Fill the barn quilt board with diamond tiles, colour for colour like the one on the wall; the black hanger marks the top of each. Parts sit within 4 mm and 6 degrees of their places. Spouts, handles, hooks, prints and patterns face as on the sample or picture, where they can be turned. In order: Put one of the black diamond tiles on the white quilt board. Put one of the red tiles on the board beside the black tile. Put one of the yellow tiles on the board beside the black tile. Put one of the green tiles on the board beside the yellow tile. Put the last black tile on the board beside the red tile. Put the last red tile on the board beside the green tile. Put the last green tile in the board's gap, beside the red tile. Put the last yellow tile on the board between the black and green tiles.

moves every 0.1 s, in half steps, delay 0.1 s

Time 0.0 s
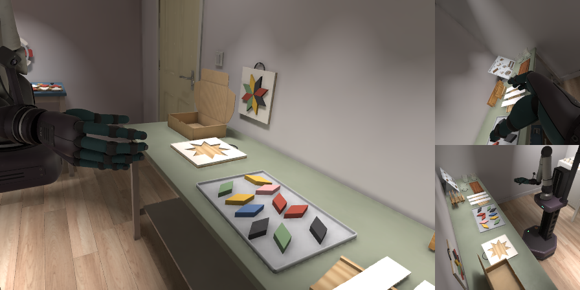C521 R464540360586509550550500413096t515488623i521606624m504606625r487607622l472604602e398454376

hold
Rm500498500
Ri498500500m500481499r500489501l500498501
Ri496500500m500456485r500458494l502476507
Ri495500500m502445462r502437467l506446496
Rm502459456r503450447l507439468
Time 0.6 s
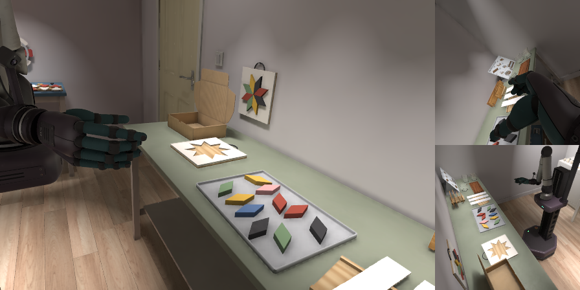C521 R464540360586509550550500413086t515488623i518605624m504572617r487577620l473589608e398454376

Ri498500500m502483469r502477457l505462455
Rl501489465
Rm500499494l500500486
Rm500500496r500500498l500501494
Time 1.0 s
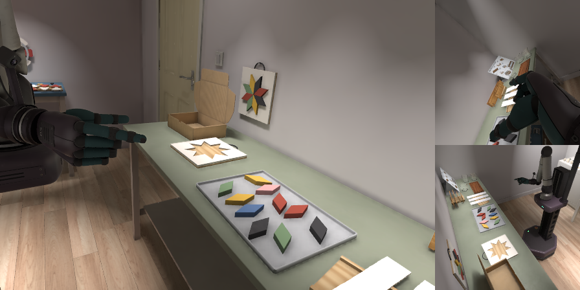C521 R464540360586509550550500413072t515488623i516605624m506544578r490539571l478538564e398454376

Rm500500497r500500498 B504501500
Rr500500498 B516502500
Rr500500498 B531504500
B545505500
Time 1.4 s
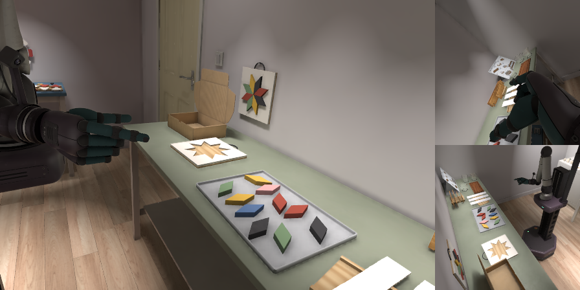C521 R464540360586509550550500413072t515488623i515605624m506544575r490539569l478539560e400454378

Rr500500498 B554506499
Rr500501499 B559507499
Rr500501499 B558507499
B552506500
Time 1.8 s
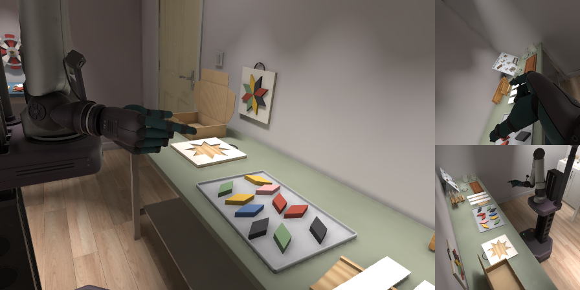C521 R484541377586509550550500413072t515488623i515605624m506544575r490540567l478539560e416454392

B542505500
B529503500
B514502500
hold
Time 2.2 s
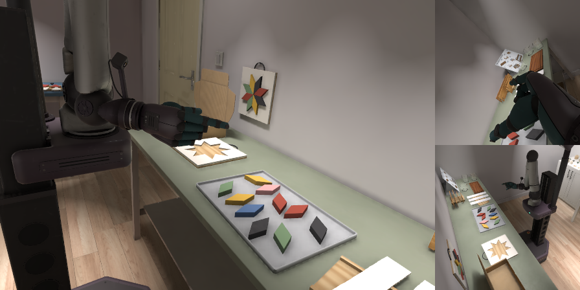C521 R497541388586509549550500413072t515488623i515605624m506544575r490540566l478539560e430454404

hold
hold
hold
hold
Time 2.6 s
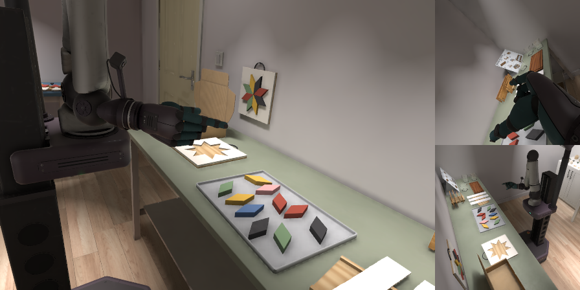C521 R496540387586509549550500413072t515488623i515605624m506544575r490540566l478539560e431454404

hold
hold
hold
R512508501504490509500t500509502i500491502
R529520502507482519500t500512501i500489501
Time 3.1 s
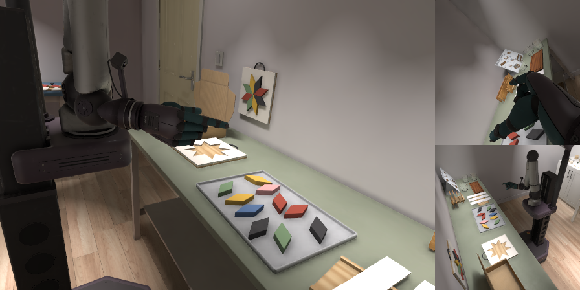C521 R496540388586509549550500413072t515488623i515605624m506544575r490540566l478539560e431454405

R551534504509474528500t500512501i500487501
R567546507509470534500t500509498i500489493
R578556510508468538500t500510492i500488486
R586562512505470541500t500512484i500490484
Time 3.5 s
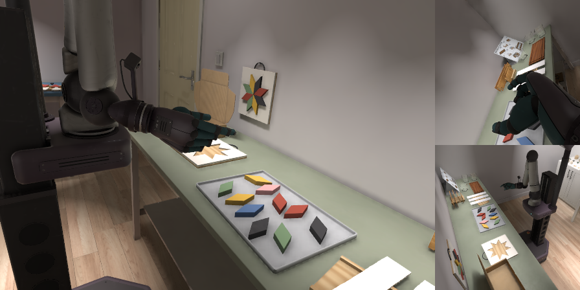C521 R503545389578517560559510420050t515502624i516589624m506544575r490540566l478539560e432454405

R590564514500472544500t501511492i500499502m500500499r500500499l501500499
R592564514495474544500t500512496i501491499m500500497r500500497l501500497
R592564514489476545500t500501496i500498497m500499500r501500500l501500500
R592562514485478544500t500506496i501491494m500500499r500500499l500500499
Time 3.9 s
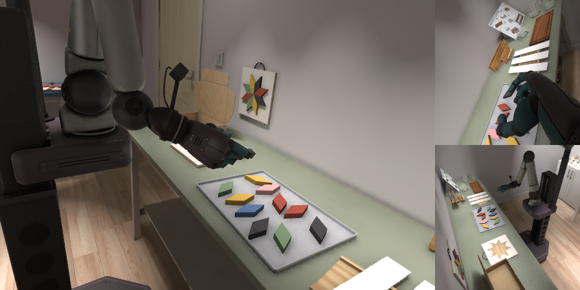C521 R516556391561532573568527431030t516517614i516580617m506544573r490540565l479539559e439457402

R591562516479480542500t500512496i501489496m500500497r500501498l500501498
R591564516476482541500t500497498i500504498m500500501r500500501l500500501
R592564519470482539500i499508498r500500502
R592562519465484536500t500490499l500500502
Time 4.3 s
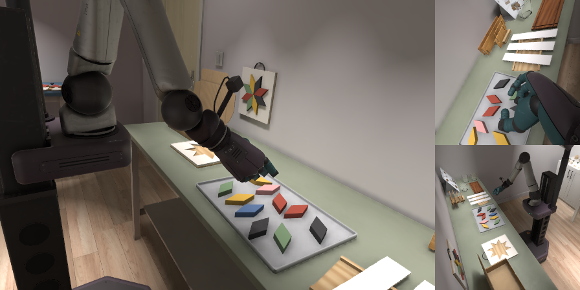C521 R530567394542551575568537437017t516525609i517569609m506544572r490541564l479540558e449460401

R592562520460486530500
R590562520455486525500
R588564521453486518500
R588564521452486513500
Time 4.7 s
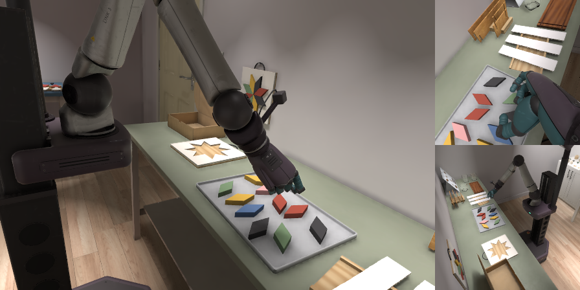C521 R544579396524572566567537435031t516515608i516579609m506543574r490540566l479540560e462465405

R585566523450486506500
R585568525450486500500
R581572523452486494500
R577574522453486490500
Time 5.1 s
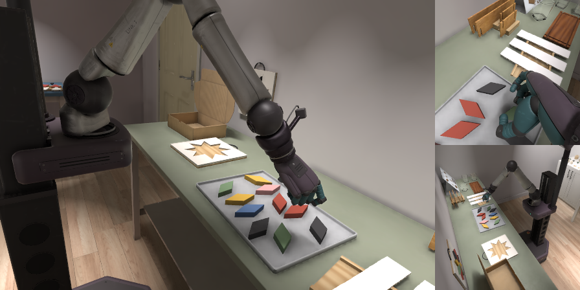C521 R558590399515588546571523433031t516515608i516579609m506543574r490540566l479540560e476474416

R569574520459486490500
R561572518468488489500
R549562512479492492500
R534550506
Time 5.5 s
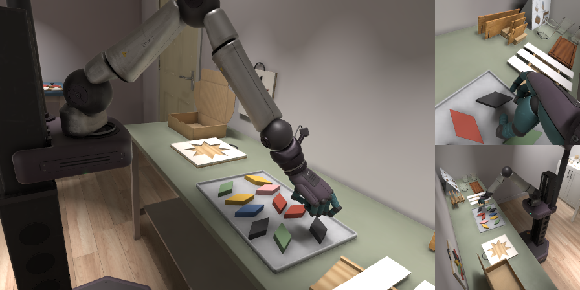C521 R571603402516595525577504436031t516515608i516579609m506543574r490540566l479540560e486485421

R520530504
hold
hold
hold
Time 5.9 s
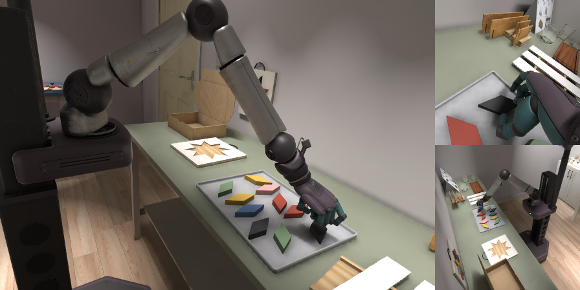C521 R576609402518596521578500437031t516515608i516579609m506543574r490540566l479540560e490491419

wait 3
R496498501
hold
R496496499
hold
R496498499
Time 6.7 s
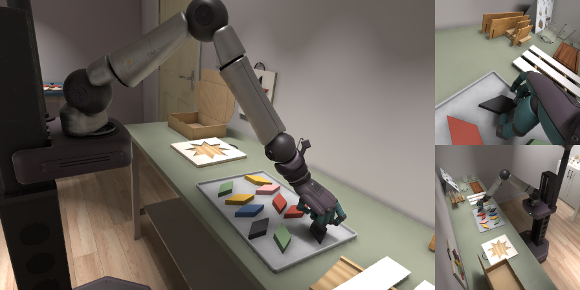C521 R575609403518596521578500437031t516515608i516579609m506543574r490540566l479540560e490491419

hold
hold
R502510499
R506522500
R509534498
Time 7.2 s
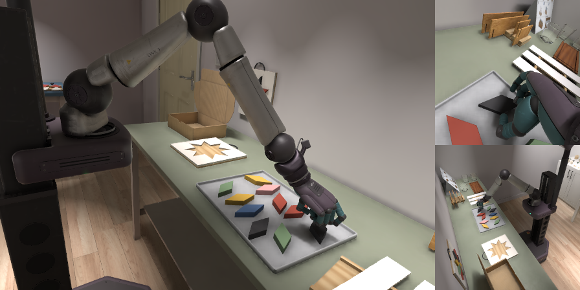C521 R575610402518596521578500437031t516515608i516579609m506543574r490540566l479540560e490491419

R509540498
R504538499
R502532501
hold
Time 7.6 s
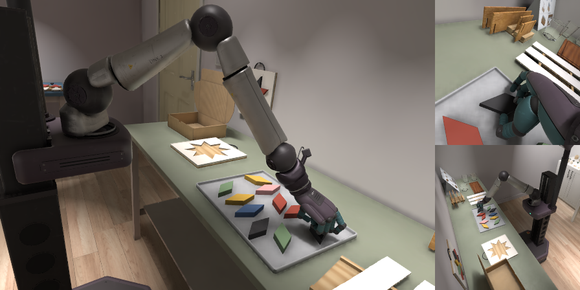C521 R577616402518596521578500437031t516515608i516579609m506543574r490540566l479540560e493496416

hold
hold
Rt501504499i501495499
Rt501505499
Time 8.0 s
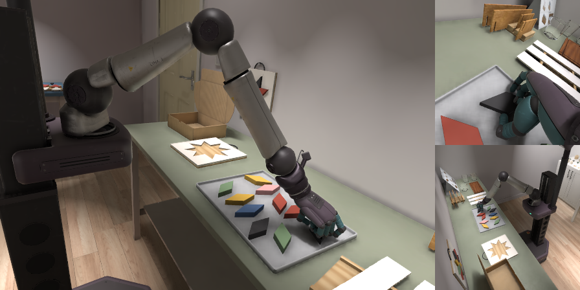C521 R577618402518596521578500437031t516515608i516579608m506543574r490540566l479540560e494498414

hold
Rt500505499i500495500
Ri500495500
Rt500500499i500499499
Rt500504499i501495498m500500498r500500498l500500498
